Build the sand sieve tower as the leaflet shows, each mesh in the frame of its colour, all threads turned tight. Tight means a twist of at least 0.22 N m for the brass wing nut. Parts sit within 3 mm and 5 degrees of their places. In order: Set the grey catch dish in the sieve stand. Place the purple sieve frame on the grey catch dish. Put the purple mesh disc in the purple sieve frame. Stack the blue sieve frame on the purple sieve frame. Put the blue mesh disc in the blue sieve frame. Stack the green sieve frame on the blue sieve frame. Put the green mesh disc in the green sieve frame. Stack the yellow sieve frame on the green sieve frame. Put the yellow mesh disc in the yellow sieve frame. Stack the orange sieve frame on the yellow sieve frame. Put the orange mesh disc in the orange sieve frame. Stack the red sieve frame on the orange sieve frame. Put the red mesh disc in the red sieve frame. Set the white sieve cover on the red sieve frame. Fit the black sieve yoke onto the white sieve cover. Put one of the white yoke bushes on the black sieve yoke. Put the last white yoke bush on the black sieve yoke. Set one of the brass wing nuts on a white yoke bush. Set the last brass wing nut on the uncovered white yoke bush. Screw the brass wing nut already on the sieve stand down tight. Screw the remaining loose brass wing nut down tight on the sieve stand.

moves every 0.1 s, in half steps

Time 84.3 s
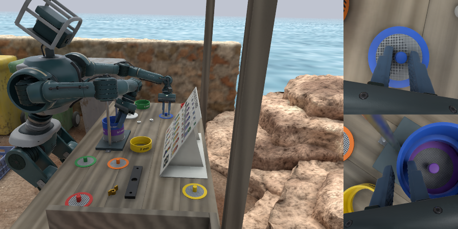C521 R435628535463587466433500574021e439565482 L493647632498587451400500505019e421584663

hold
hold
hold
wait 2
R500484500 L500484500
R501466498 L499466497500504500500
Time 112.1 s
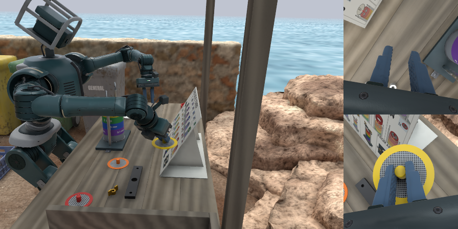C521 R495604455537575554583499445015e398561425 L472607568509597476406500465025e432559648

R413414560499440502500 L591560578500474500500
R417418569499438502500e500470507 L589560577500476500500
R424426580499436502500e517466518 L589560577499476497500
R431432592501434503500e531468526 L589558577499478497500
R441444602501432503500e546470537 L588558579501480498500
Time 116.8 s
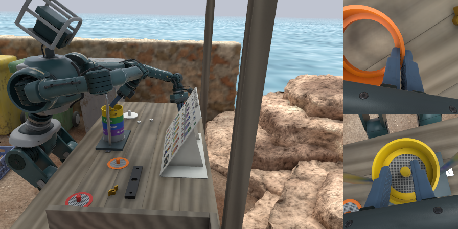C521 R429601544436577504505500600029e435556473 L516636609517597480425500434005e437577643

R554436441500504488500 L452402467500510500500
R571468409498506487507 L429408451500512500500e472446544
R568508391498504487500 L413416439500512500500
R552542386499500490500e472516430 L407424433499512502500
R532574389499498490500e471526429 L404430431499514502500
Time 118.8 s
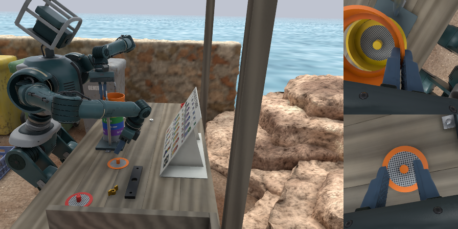C521 R443636491450587502504500600036e418569439 L418596542506597475402500478005e435540629

L478504498
hold
hold
hold
R496522500 L504510500
R493544500 L505520499
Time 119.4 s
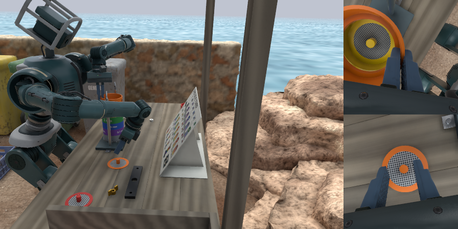C521 R443636491450587502504500600036e418570439 L417596542505597475402500479005e435540628

R496556500 L504526498
R499552502 L501524498
R500540500 L500520500498502499500
R500526500 L500514500
R500512500 L499508502500500500500
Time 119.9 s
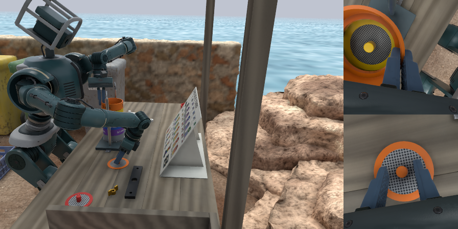C521 R442649491450587502504500600036e419575440 L417602542505596474402500479005e437543627

L500502500
R500500500
R500500500500502500464 L500500500500500500517
hold
R500500500500500500500
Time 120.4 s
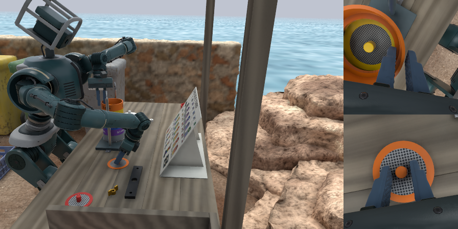C521 R442649491450587502505500600027e419575440 L417603542506597475402500479015e437543627

hold
hold
hold
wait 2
R500484500 L502486501
R502466501 L506468501499498502500
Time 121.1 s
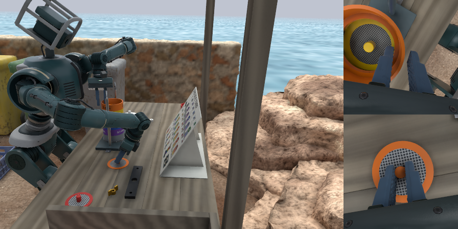C521 R442648491450587502505500600014e419575440 L417602542506597474402500479022e436543627

R503434507 L524448510497490501500
R503408514e497456498 L550438521497482498500
R508388530e507446511 L585448537495474497500
R511382548e519444527 L609468551494470499503
R514384562e524448538 L622486564492468498500
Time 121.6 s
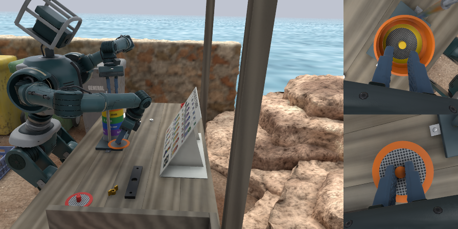C521 R444624497451587502505500600014e420564442 L433589549511595472407500462025e432542639

R515388572e530450551 L622498569493468496500
R514394581e535452563 L617508573496468495500
R514404590e536454573 L611518579496470495500
R509416601e535458582 L606530584494470494500
R500426609e530462586 L601538589494468494500
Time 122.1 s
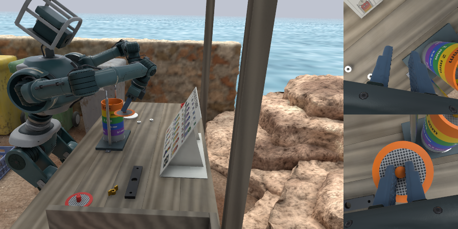C521 R448598519450587502505500600014e429551458 L463592569522593471421499438025e425551655

R474444613e523468579 L592548592494468494500
R448464606e515474565 L585554595496470495500
R423486585e507482539 L580558597497472493500
R416504559e500486516 L575560596497474493500
R429510532 L572562597497476493500
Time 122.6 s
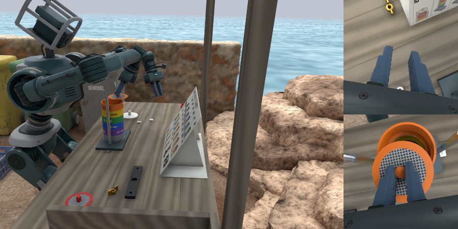C521 R433590543451587502505500600014e432545473 L486606594533591474440499420025e418561665

R454510514 L574562598499478495500
R479506504 L573562600499478495500
L573560600499480495500
L575558601499482495500e503520499
L576556602499482495500
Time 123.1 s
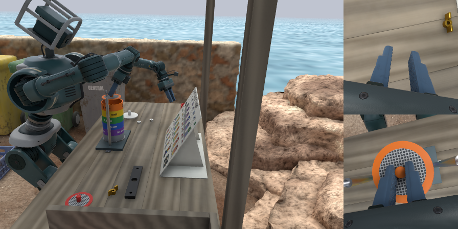C521 R427591545450587503505500600014e432545472 L505622621541589480456500410025e416569667

L577552600499484495500
L576550599498486496500
L573542593499488497500
L567536580499488497500
R500500500 L552524557500492496500
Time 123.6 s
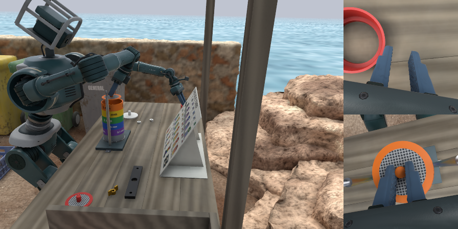C521 R427591545450587503505500600014e432545472 L524634646546587484468499405025e424576660

L532516536
L515504514501498498500
L506502501
hold
hold
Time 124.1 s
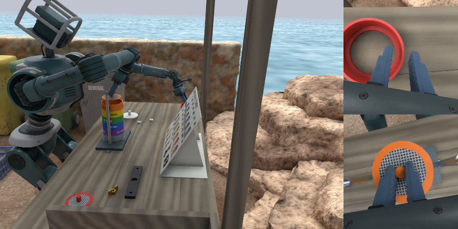C521 R427591545450587503505500600014e432545472 L528637651547587485470500405025e428579656

R499510502
R499520502 L501500498
R498528499 L500512496498500499500
R500530500 L501528491
R502536501 L500536493
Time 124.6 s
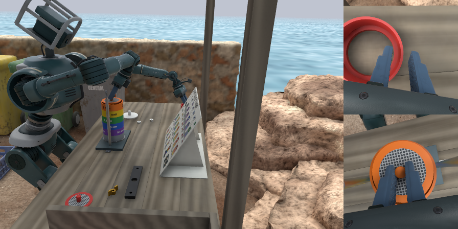C521 R427596545450587503505500600014e433547472 L528639650548587485470500405025e428580656

R500540500 L500534496
R500532500 L498526499
R500520500 L498518499
L500508500
hold
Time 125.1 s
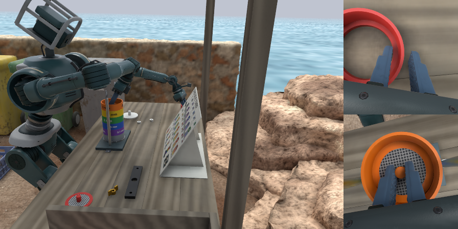C521 R427603545450587502505500600014e434551472 L528645649547587485470500405025e429583654

L500500500
R500500500500500500514 L499500502501500498476
hold
L500500500
hold
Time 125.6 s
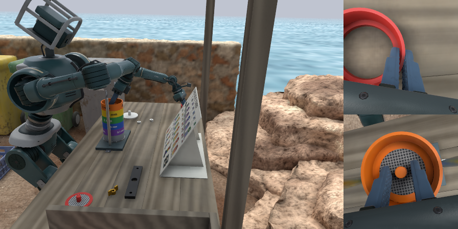C521 R427603545450587502505500600028e434551472 L528645649548586485470500405007e428583655

hold
hold
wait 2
R500486500 L500484500
R498468499e493478500 L498464499500502500500
R491438495499504497500e484462492 L491432492500510500500
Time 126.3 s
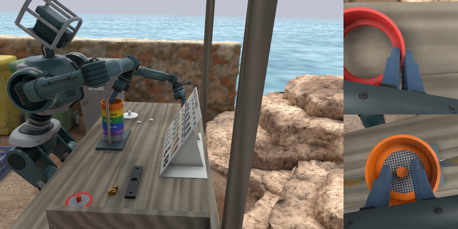C521 R427598545450587503505500600028e433549472 L528640649548586484469500405006e428581656

R479418488499508495500e475452480 L478408482500518500500
R460412466499510490500e461446453 L455396462498526499500
R443424440499512486507e445450428 L430402442499532502500
R441454411498514487500e436472401 L417412429499534502500
R451484391498514492500e430500388 L414416422499532502500
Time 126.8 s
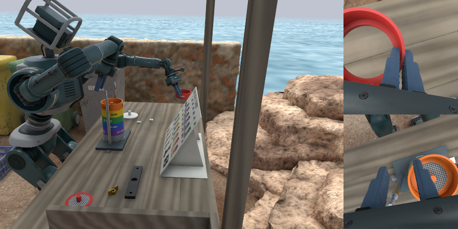C521 R415581531460591507516500599035e422537457 L512616636543586473446500416006e417571667

R467514380498510496500e429528385 L412424417499532502500
R481536377498508499500e428550391 L410430413499532502500
R493552379499506502500e425562399 L410434409499530502500
R501560382501506503500e421568413 L409438406500530500500
R508566386500506504500e421572425 L410444402500530500500
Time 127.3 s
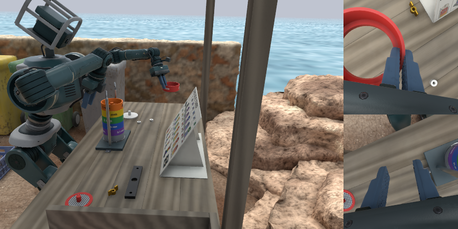C521 R412591500461592510523499597035e402550430 L489598613534586463425501433006e409565673

R510570387500504504500e419570437 L412450398497532501500
R511572388499504506500e421560453 L415458393497532501500e510476492
R513572389499504506500 L415466388499532502500
R515574390500504504500 L416472384499532502500
R516576388501502505500 L417480382499532502500
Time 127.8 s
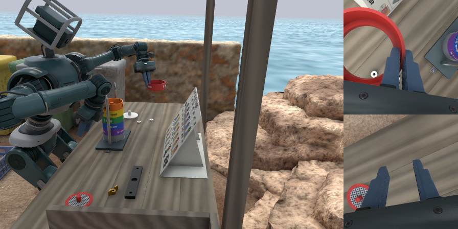C521 R415610471457590513527499596035e382565418 L467589585522586455410500457006e412560670

R516576388500502507500 L418484383499532502500
R516574388499502506500 L417490385499532502500e548472452
R514574387500502504500 L412496386499532502500
R513572389500502504500 L406500392498532499500
R512568395500502504500 L397500403498532499500
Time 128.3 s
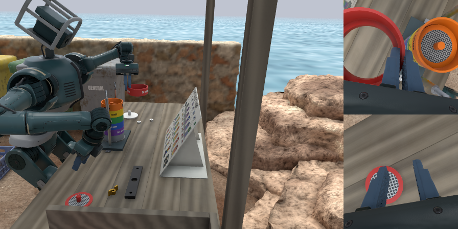C521 R419628443453587515530499595035e372572415 L444588555508587451401500485006e424553657

R509558407500502504500 L390500420498530499500
R504542430 L385498443499526502500e522470455
R502526454 L391496467499522502500
R501512479 L417494487500516500500
L447496499500510500500
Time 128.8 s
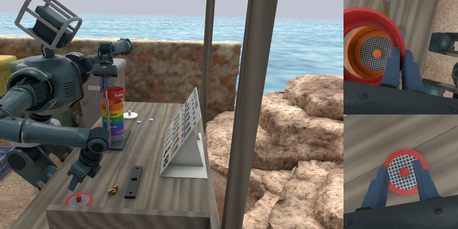C521 R420635430452586516531500595035e372573415 L419587545498587450400500503006e430547646

R501502498 L476498502
L492500502499502502500
L500500500
hold
R500504500 L502500501
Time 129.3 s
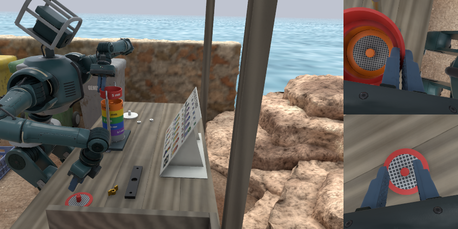C521 R420636430452586515530500595035e373573415 L416587545497586450400499506006e430547646

R500522500 L502512501
R502542501 L502524501
R502552501 L502528501
R502552501e516502500 L500524500
R500540500e512498500 L500520500
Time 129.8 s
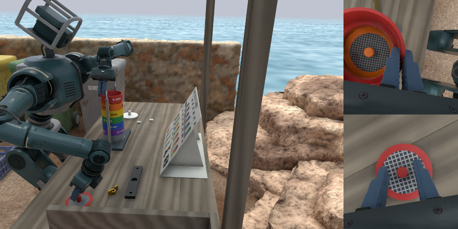C521 R420647430452586515530500595035e375574416 L416593545496586450400499506006e430549646

R502526501 L500514500
R500512500 L500506500
hold
L500500500
R500500500501500498465 L500500500500500500515
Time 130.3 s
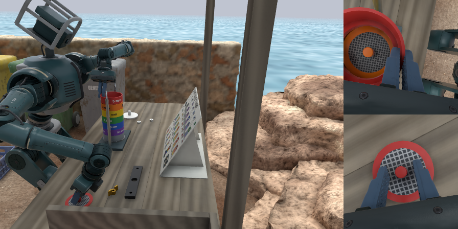C521 R420649430452586515530500595035e376574416 L416594545497586450400499506006e431550646

hold
R500500500500500500500
hold
hold
hold
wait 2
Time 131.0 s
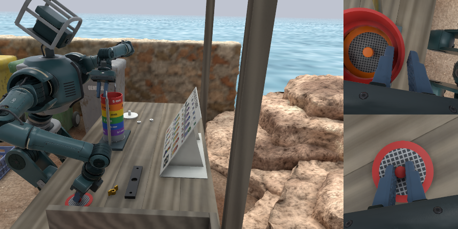C521 R420649430452587515530500595015e376574416 L416594545497586450400499506021e431550646

R500486500 L500486500
R499466502 L501468503
R499436506 L503442511498502499500
R494412517500502500500 L502422527498506499500
R488402547500506500500 L507422562500510500500
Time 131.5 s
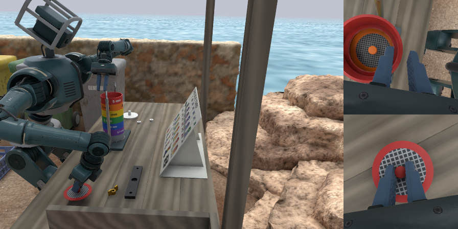C521 R420637432453587516531500595015e372573415 L417583547496586449400500507021e428547649

R481406578499508502500 L512438596501512498515e442518577
R477416600499506502500 L521472617500514500500e428542592
R475426611500506500500 L522504623500514500500e419558592
R475434616 L525540618502512501500e416566582
R476438618502504501500 L526564609503510499500
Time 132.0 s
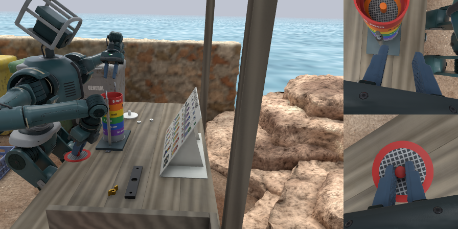C521 R414616457454587517536501593015e371570415 L421578576491586450402500519036e409558671

R477440619 L528582601501508498500
R477440619e557466513 L526592593500508500500
R479442620e569456521 L525598587502506501500
R481442621e579452529 L524600584503506499500
R482444622503500502500e586448540 L523600582501506498500
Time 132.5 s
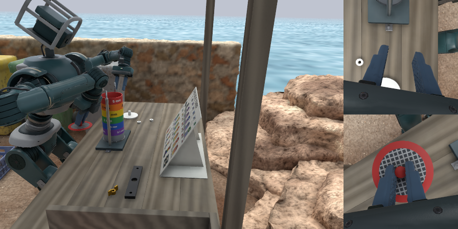C521 R409600487455587517537501593015e387561420 L428602600487586451403500525036e387571682

R486444625503498502500e592440553 L524602580501506498500
R490444625e595434571 L524602580
R497446626502498501500e593434582 L522600581501504498500
R505448627502498501500e588436595 L520590575501504498500
R515452626502496501500e582442608 L516578566
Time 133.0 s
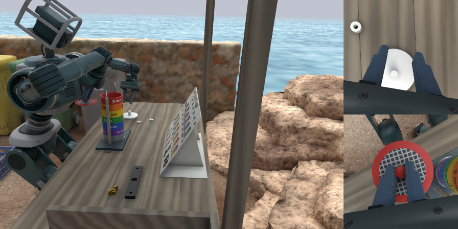C521 R406587516454587516535501594015e410545438 L433625619486586451404501529036e377573684

R535462624502496501500e575456613 L512556547503502499500
R554474616502496501500e566472612 L508534530
R575492589e553492595 L505516515
R583508559503498499500e541508571 L502504504500500500500
R569516532e528514543
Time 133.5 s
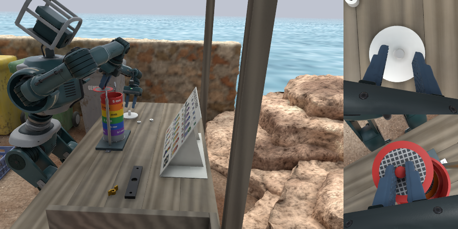C521 R419581543453587515532501595015e426539464 L436636628485587452405500530036e377574684

R547516514e516512524
R525510505e508508510
R511504502500500500500e502502504
hold
hold
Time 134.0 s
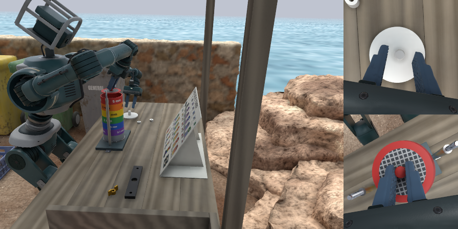C521 R428583546453587515531500595015e428540467 L436636628485587452405500530036e377574684

R500508500
R500516500 L500502500
R500524500 L499516497
R500528500 L497530493
R500536500 L497538493
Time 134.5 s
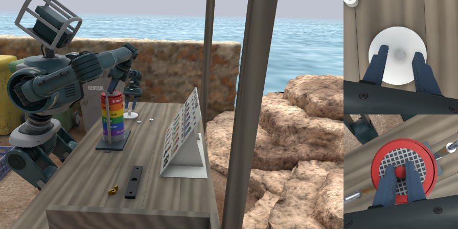C521 R427587546453587515531501595015e429543466 L436638627485587452405500530036e377574684

R500540500 L499538497
R500534500 L500530500
R500520500 L499520502
R500508500
L500502500
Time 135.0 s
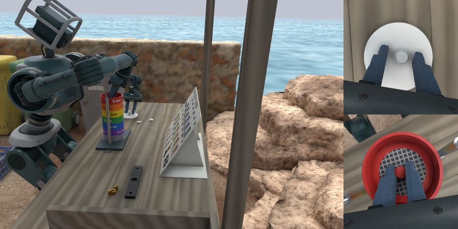C521 R427595546453587515531500595015e430546466 L435646627485587452405500530036e379575684

hold
R500500500500500500514 L500500500500502500464
hold
L500500500500500500500
hold
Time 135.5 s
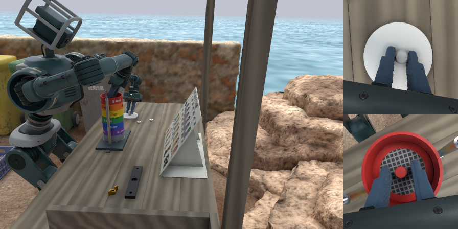C521 R427595546453587515531500595029e430546466 L435646627485587452405500531018e379575684

hold
hold
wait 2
R500486500 L500484500
R503468499500502500500e491480499 L499462497
R513450494499514495500 L498428492500494500500
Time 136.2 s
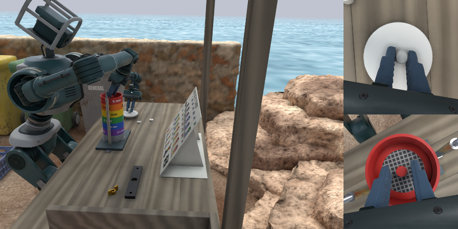C521 R428592546453587515532500595029e429544466 L435642627485587452405500530017e378575684

R530444485496530488500 L494402483500488500500
R557462464491548480500 L484384465500482500500
R580490441487558478522 L475380445499480502500
R588518420485558479500e462486447 L471382431499480502500
R581536408485554482500e463496445 L469386423499482502500
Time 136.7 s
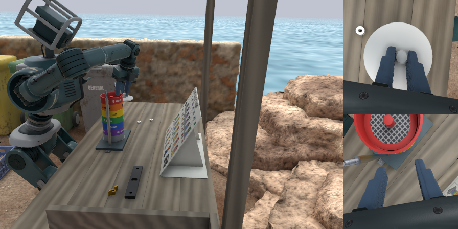C521 R445586532478595522570500571045e421537456 L430611614493587451401500514017e372572684

R565550399485548486500e464508443 L470392419499484502500
R554560395486544489500e465518442 L471394413499484502500
R542566392486540492500e467526443 L471398408499484502500
R533570391486536492500e466528444 L472402404499484502500e596462476
R526574390488532493500e464530448 L475408398499484502500
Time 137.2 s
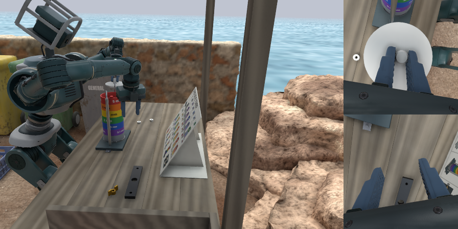C521 R457603504493599515592500540051e412542441 L422584591500587451400500499017e390567681

R522576390489530496500 L478412393499484502500
R518578389489530496500 L484420387497486501500
R514578392489530496500 L490432380498486499500e601412409
R513578393489530498500 L503460374500484500500e588412396
R514578394489528498500 L518490373499482502500
